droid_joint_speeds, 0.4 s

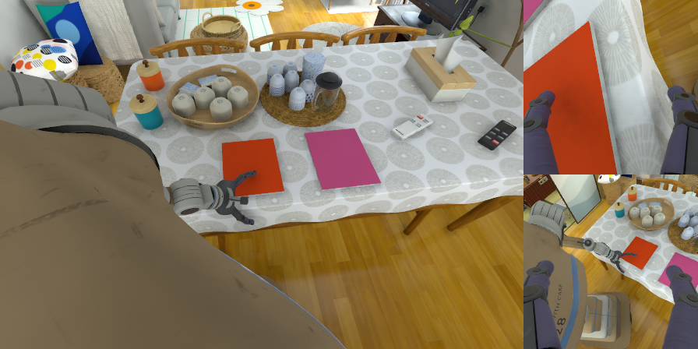R joints 130 28 -75 95 -48 50 -148, 287 16 1327, -15 80 -59, 97 1 -23, 126, tips 0 -74 146, 0 74 147. L joints -39 20 6 117 -15 -29 64, 283 328 718, 69 -11 -71, -62 -59 -51, 126, tips 0 75 146, 0 -74 147. Torso joints 490. Head 47 55. Camera 68 53 1348, 39 41 -83, 73 -68 0

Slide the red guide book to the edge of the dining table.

[0.00, 0.00, 0.00, 0.00, 0.00, 0.00, 0.00, 0.00, 0.000, 0.000, 0.000, 0.000, 0.000, 0.000, 0.03, -0.03, -0.03, -0.09, 0.03, 0.05, -0.06, 0.00, 0.000, 0.000, 0.000, 0.000, 0.000, 0.000, 0.000, 0.00, 0.00]
